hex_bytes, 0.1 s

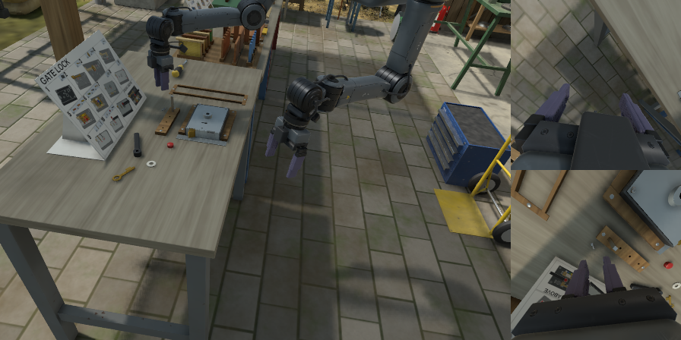R -292 647 1230, -2 100 -3, 67 -1 -74, 28. L 132 617 777, -15 98 -9, -54 0 84, 94. Base. Camera 761, 6 64 76, 100 -10 0

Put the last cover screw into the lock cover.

8067EE88480D805833B30800800800800800800000800800800
